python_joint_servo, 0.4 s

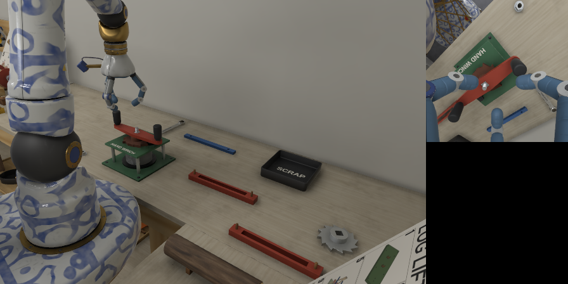R joints -34 7 8 113 0 59 11, 345 248 181, 0 1 -100, 86 51 0, 56, tips 0 -36 137, 31 18 137, -31 18 137. Torso joints 534. Base. Camera -86 -556 517, 63 63 -46, 71 -70 3
arm.servo_j([-0.587, 0.125, 0.132, 1.974, -0.007, 1.036, 0.190])
arm.gripper.move(0.056)
arm.move_thumb(0.000, -0.036, 0.137)
arm.move_index(0.031, 0.018, 0.137)
arm.move_middle(-0.031, 0.018, 0.137)
torso.move(0.534)
base.move(0.000, 0.000, 0.000)

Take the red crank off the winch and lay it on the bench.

arm.servo_j([-0.538, 0.197, 0.059, 2.047, -0.017, 0.898, 0.399])
arm.move_index(0.031, 0.019, 0.137)
arm.move_middle(-0.032, 0.019, 0.137)
